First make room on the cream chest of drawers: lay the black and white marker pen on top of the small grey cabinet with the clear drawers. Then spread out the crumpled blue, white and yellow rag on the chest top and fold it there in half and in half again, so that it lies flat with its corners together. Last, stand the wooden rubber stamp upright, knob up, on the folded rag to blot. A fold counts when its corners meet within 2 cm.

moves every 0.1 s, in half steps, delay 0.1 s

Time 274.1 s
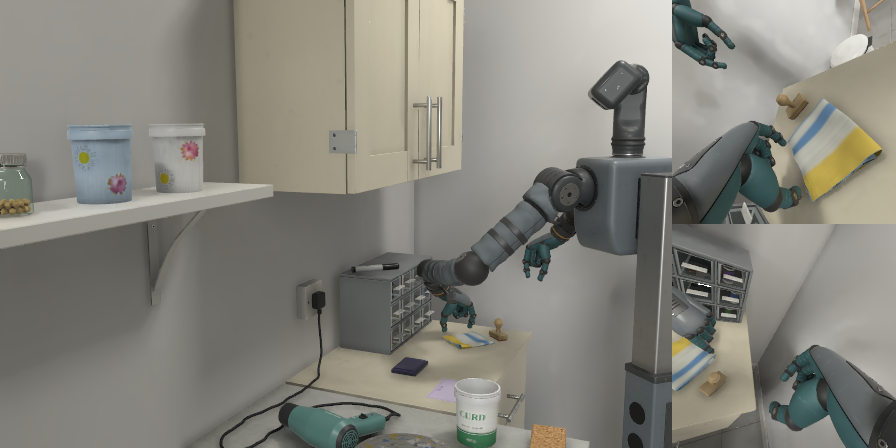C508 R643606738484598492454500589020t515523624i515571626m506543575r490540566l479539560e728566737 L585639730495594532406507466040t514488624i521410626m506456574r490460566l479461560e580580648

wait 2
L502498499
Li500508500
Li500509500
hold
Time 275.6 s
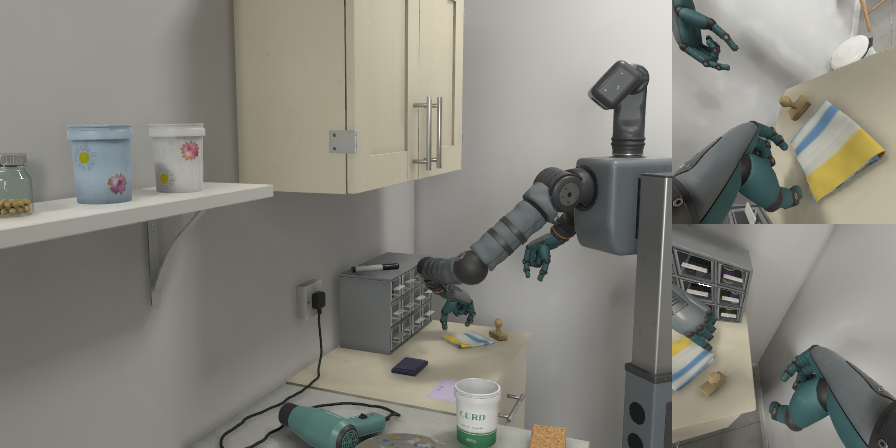C508 R643606738484598492454500589020t515523624i515571626m506543575r490540566l479539560e728566737 L585638730495594532406507466036t515488624i521418626m506456574r490460566l479461560e579580647

L506526504
L504520500
L504514498
L503508496
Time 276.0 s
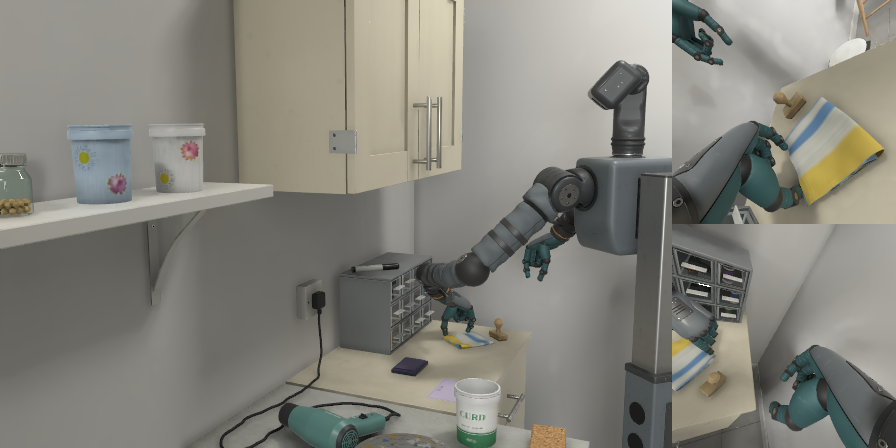C508 R643606738484598492454500589020t515523624i515571626m506543575r490540566l479539560e728566737 L586644730497595530406507467036t515488624i521418626m506456574r490460566l479461560e581582651

L501506497t499500500
Lt497500500
Lt496500501
Lt495501501
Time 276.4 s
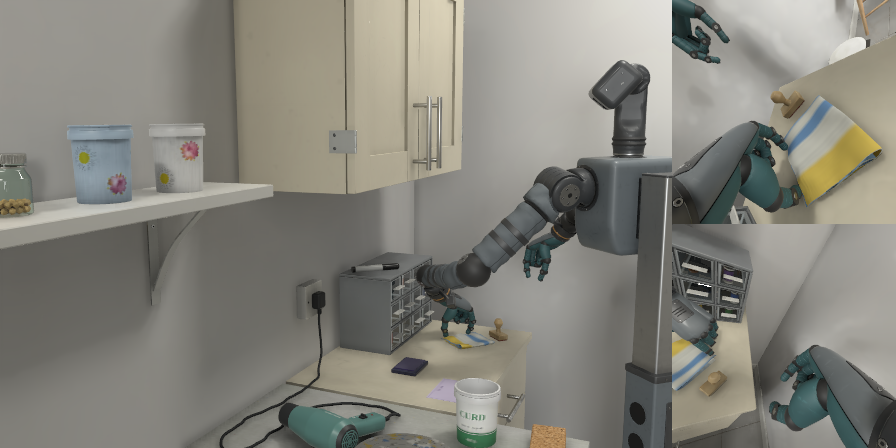C508 R643606738484598492454500589020t515523624i515571626m506543575r490540566l479539560e728566737 L586644730496595530406507466035t514487624i521418626m506456574r490460566l479461560e581582651

hold
Lt498502500
Lt500502499
hold
Lt502499498i500493500
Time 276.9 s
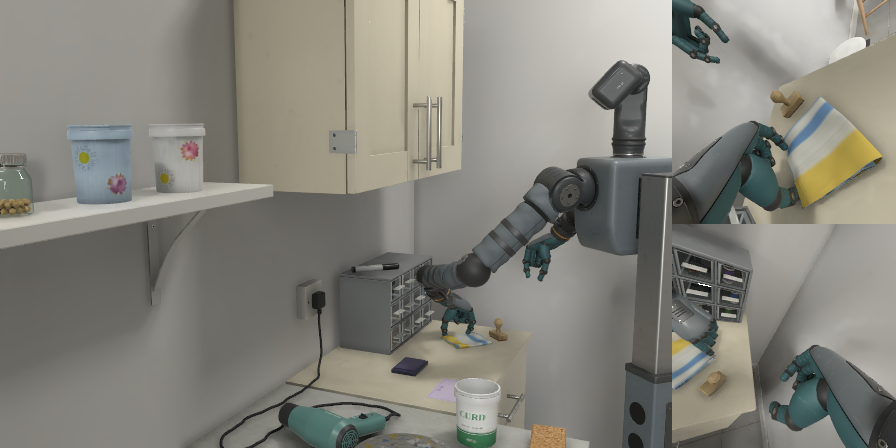C508 R643606738484598492454500589020t515523624i515571626m506543575r490540566l479539560e728566737 L586645730496595530406507466035t510488624i521418625m506456574r490460566l479461560e581582651

Lt503498499
Lt504499499
Lt504502501
Lt504502502
Lt504501503
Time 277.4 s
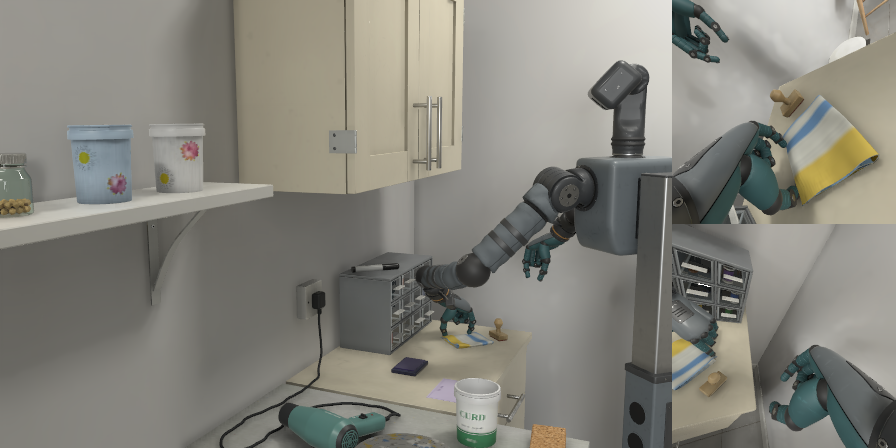C508 R643606738484598492454500589020t515523624i515571626m506543575r490540566l479539560e728566737 L586645731497595530406507466038t511487623i521412626m506456574r490460566l479461560e581582651

Lt504500502
hold
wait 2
L503498496
L502492495
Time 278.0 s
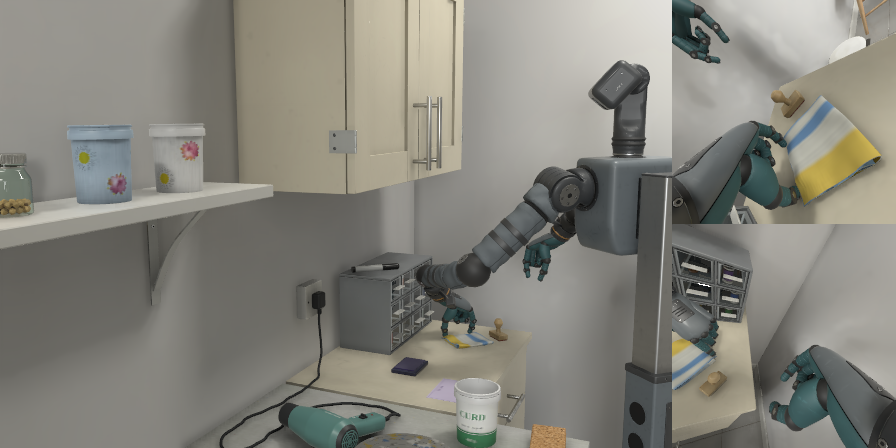C508 R643606738484598492454500589020t515523624i515571626m506543575r490540566l479539560e728566737 L586644731496595530406507467038t512487625i521412626m506456574r490460566l479461560e581582651

L503484496
L503476496
L504474498
L504478498
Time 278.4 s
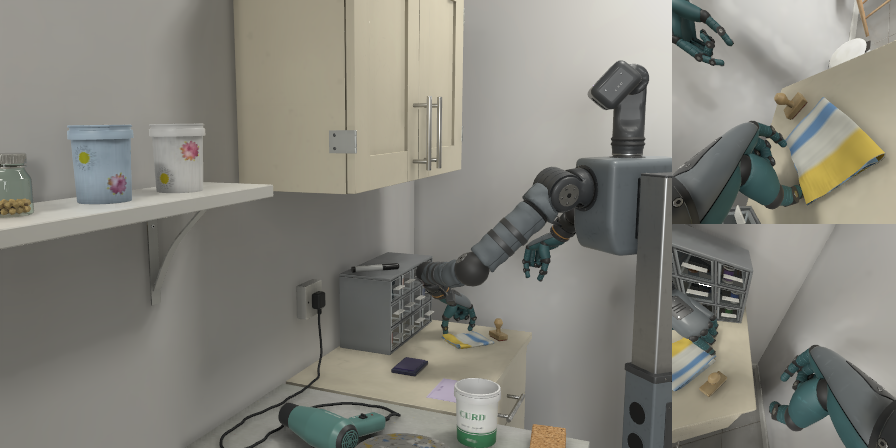C508 R643606738484598492454500589020t515523624i515571626m506543575r490540566l479539560e728566737 L586642730497595530406507467039t515488625i521412625m506456574r490460566l479461560e580581650

L502486499
hold
hold
L504494498497492499500t499504499i494503500
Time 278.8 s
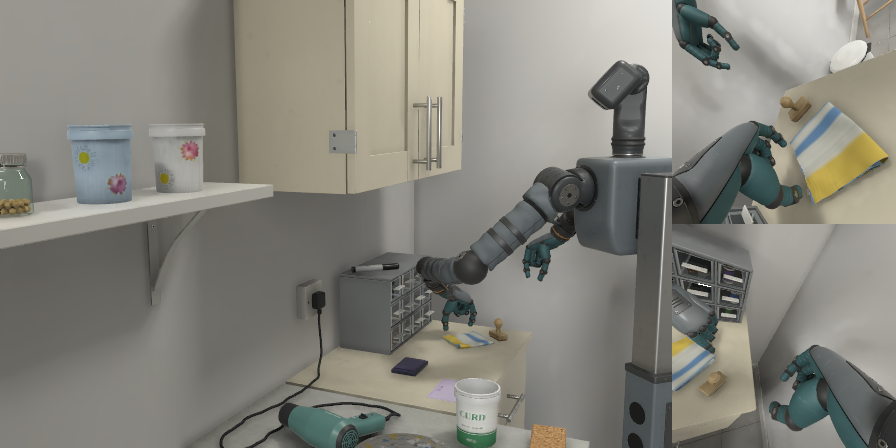C508 R643606738484598492454500589020t515523624i515571626m506543575r490540566l479539560e728566737 L586639730497595530406507467039t515488625i521412625m506456574r490460566l479461560e579580649

L505492497494484496500t500500499i495505500m500500499r500500499
L506490495490478494500t500504499i496503500m500501500r500501500
L508490494489474492500i499501500m500500501r500501500
L509488491488470493500m500500501r500500501
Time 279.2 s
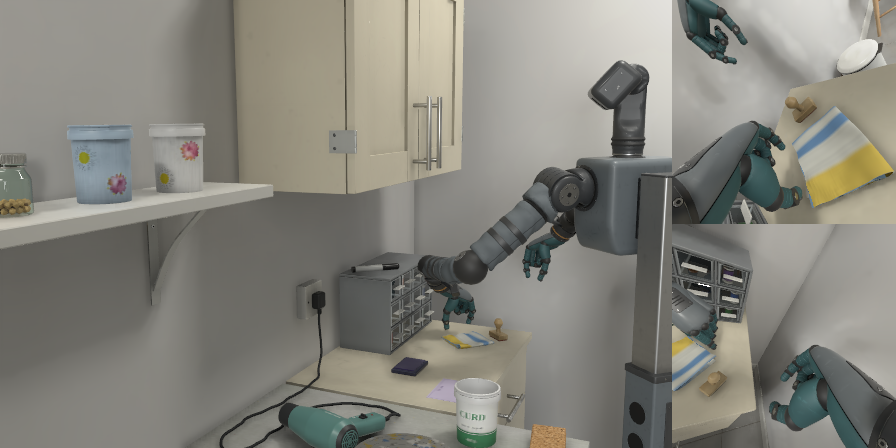C508 R643606738484598492454500589020t515523624i515571626m506543575r490540566l479539560e728566737 L587638730497597525410508457038t515489624i516415626m506457574r490460566l479461560e579580648

L509486491486468494500t500501500r500499500
L510486493486468494500
L508488494487468491500
L507488492487468491500
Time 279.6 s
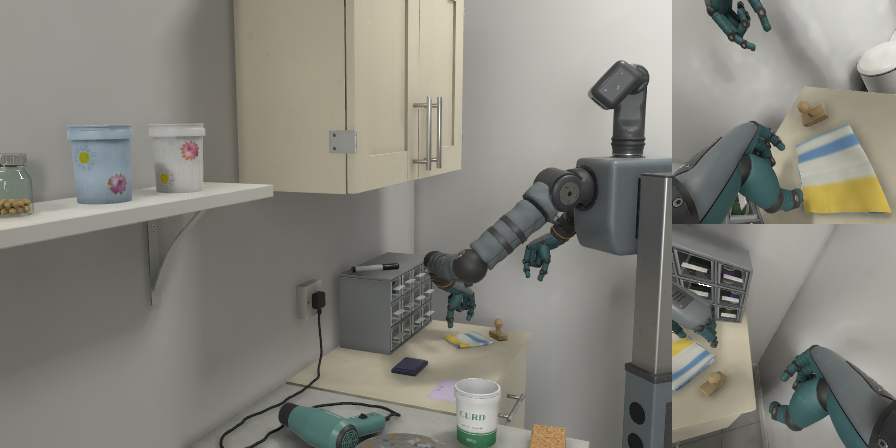C508 R643606738484598492454500589020t515523624i515571626m506543575r490540566l479539560e728566737 L588635728497599514423507436041t515492624i515415626m506457575r490460566l479461560e578578644

L507488492488468493500
L507488492488470493500
L508486494487470491500
L513490494488468488500
